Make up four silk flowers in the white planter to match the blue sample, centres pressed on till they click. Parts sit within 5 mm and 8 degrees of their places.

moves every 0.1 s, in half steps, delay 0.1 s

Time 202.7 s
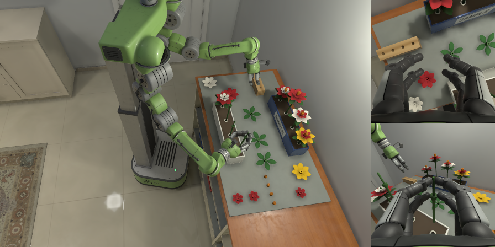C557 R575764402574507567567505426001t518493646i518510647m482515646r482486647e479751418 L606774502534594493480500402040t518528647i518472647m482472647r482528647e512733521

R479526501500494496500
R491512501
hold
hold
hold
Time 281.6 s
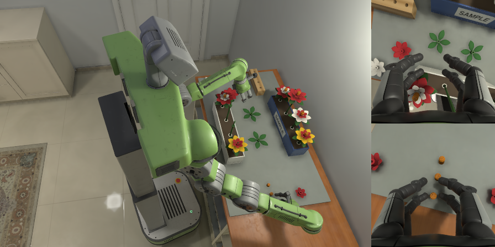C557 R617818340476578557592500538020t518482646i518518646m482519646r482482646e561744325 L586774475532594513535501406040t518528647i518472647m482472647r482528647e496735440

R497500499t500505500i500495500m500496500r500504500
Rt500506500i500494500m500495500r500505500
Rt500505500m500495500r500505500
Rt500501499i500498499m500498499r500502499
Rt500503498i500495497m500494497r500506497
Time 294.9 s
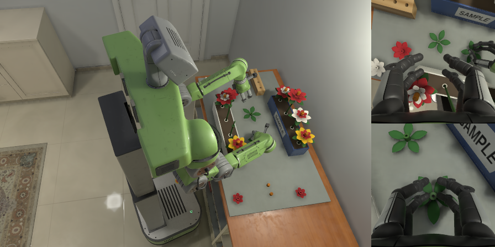C557 R613818433520578559595500468016t518484646i518516646m482515647r482484646e537750357 L586774475532594512535500406040t518528647i518472647m482472647r482528647e496735440

Rt500504499i500495499m500494498r500505499
Rm500495499
Rt500501500
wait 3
R498500497
R498486497
R496468498
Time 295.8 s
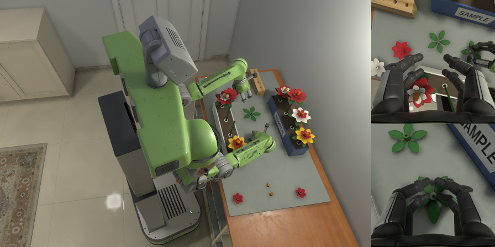C557 R613818433520578559595500468007t518488645i518511645m482515646r482485646e537750357 L586774475532594512535500406040t518528647i518472647m482472647r482528647e496735440

R491444501500502500500
R480430503
R465418505500506500500
R455412507500508500500
R450410507500508500500
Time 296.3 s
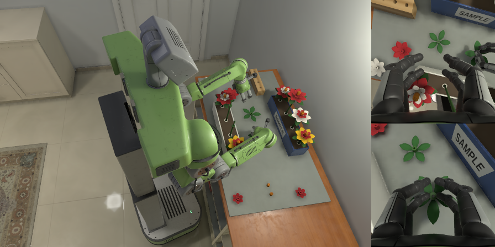C557 R610804433521578559594500466007t518488645i518511645m482514646r482485646e532747354 L586774475532594512535500406040t518528647i518472647m482472647r482528647e496735440

R455408507500508500500
R458406507501506502500
R462404507501504502500
R466404506500504500500
R467404504500504500500
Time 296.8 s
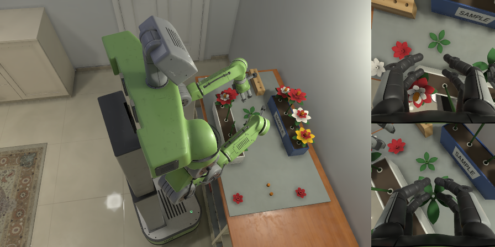C557 R598780435525578557592500460007t518488645i518511645m482514646r482485646e523741351 L586774475532594512535500406040t518528647i518472647m482472647r482528647e496735440

R461406501
R450412498499504503500
R431436491499508503500
R417462483500510500500
R414492478500510500500
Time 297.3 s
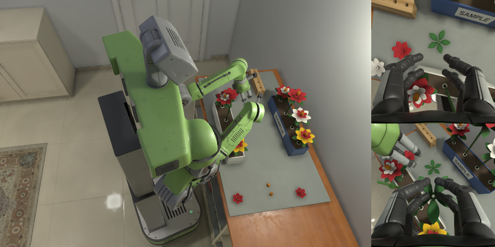C557 R586757435528578556589500455007t518488645i518511645m482514646r482485646e517734348 L586774475532594512535500406040t518528647i518472647m482472647r482528647e496735440

R422510475500510500500
R442520482
R465522489499504503500
R482516494
hold
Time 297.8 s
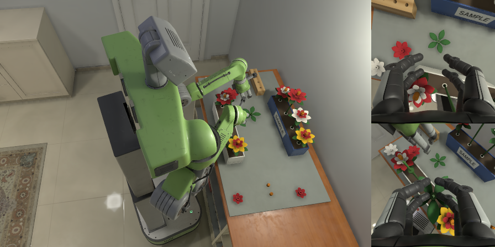C557 R570758430532578554586500449007t518488645i518511645m482514646r482485646e507736337 L585774475532594512535500406040t518528647i518472647m482472647r482528647e496735441

hold
hold
hold
hold
hold
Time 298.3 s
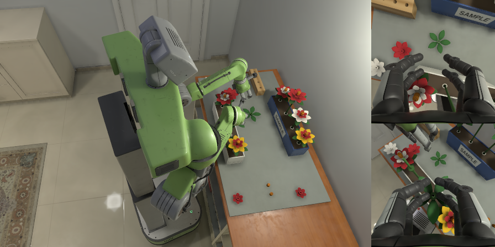C557 R569760430532578554586501449007t518488645i518511645m482514646r482485646e507736336 L586774475532594512535500406040t518528647i518472647m482472647r482528647e496735440

hold
hold
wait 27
R498502501
R499504503
R498504501
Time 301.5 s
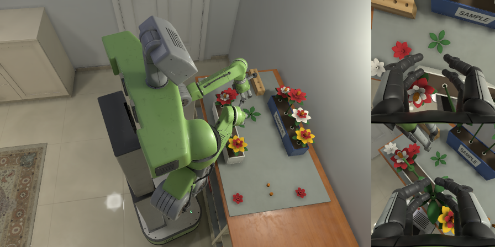C557 R569760430531578554586501449007t518488645i518511645m482514646r482485646e507736336 L586774475532594512535500406040t518528647i518472647m482472647r482528647e496735440

R497506499
R497510499
R499514498
R499518498
R499520498
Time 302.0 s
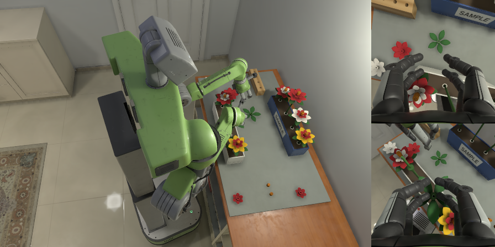C557 R569763430531578554586501449007t518488645i518511645m482514646r482485646e507737336 L586774475532594512535500406040t518528647i518472647m482472647r482528647e496735440

R497522499
R497526499
R497526499
R499524498
R499520498
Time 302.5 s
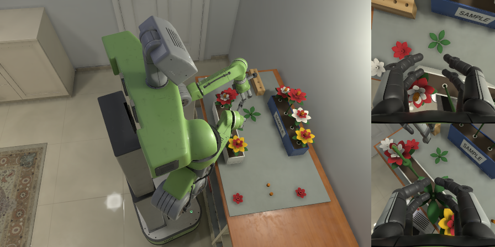C557 R569769430531578554586501449007t518488645i518511645m482514646r482485646e506739335 L586774475532594512535500406040t518528647i518472647m482472647r482528647e496735440

R499514498
R497508499
hold
hold
hold
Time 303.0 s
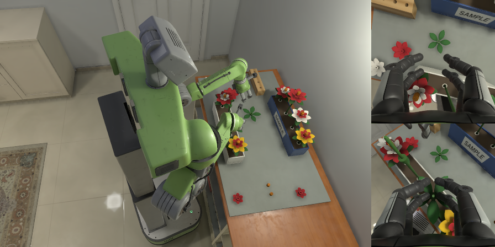C557 R569773430531578554586501449007t518488645i518511645m482514646r482485646e506740335 L586774475532594512535500406040t518528647i518472647m482472647r482528647e496735440

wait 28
R499500498 Lt500501500i500499500m500499500r500501500
R499502498t500498500i500503500m500498499r500502499 Lt500507500i500493500m500493500r500507500
R499500498t500492501i500509501m500504500r500496500 Lt500512500i500488500m500488500r500512500
R497494499t500488501i500513501m500510500r500491500 L497498502t500516500i500484499m500484500r500516500
R497478499t500490501i500511501m500510500r500490500 L489500521501504497500t500516500i500483499m500484500r500516500
R498458497i500507501r500493500 L481500545501506497500
R499436494500508500500 L468502571500510496500
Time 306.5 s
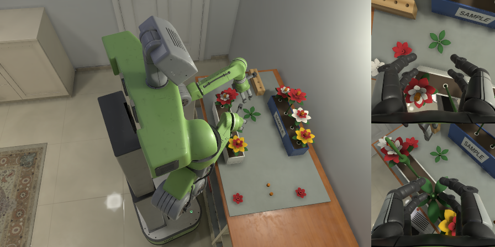C557 R569771430531578554586501449029t518477646i518522646m482522646r482478646e506739335 L585774477533594512534500406073t518545647i518456647m482456647r482544647e495735441

R500418488499516498500 L463504588500512493500i500498500
R504408483499522498500 L457506599500512493500
R511406477500524500500 L456506600501514494500
R536426464500528500500 L454514596502516492500
R561454451500530500500 L453526592502518492500
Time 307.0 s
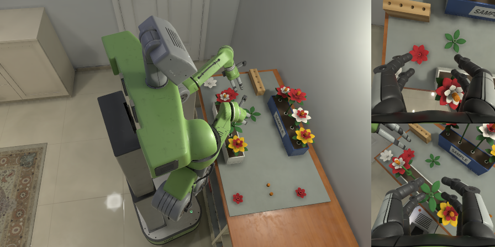C557 R570750426539578549578500437033t518475647i518525647m482525646r482475646e508735337 L576775500538592508523499403084t518550647i518450646m482451647r482549647e493737448

R575482442498530501500 L451544584503524489500
R580502439498528501500 L447558575502530485500
R580510435499528498500 L444570565502532485500
R578510431499530498500 L445574560502530485500
R576506432499530498500 L446576557502524487500
